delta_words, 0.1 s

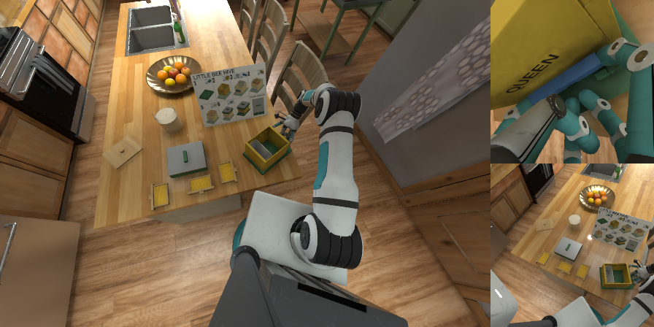R 205 814 531, -42 77 -48, 64 62 45, 24, tips 0 28 99, 51 -17 146, 9 13 147, -9 13 146, -51 -17 146. Base. Camera 859, 0 91 42, 100 0 0

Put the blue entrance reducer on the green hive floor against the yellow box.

R left 1 down 1 away 2 open 1t500500500i489501499m500500500r500500500l511501499 B500500500
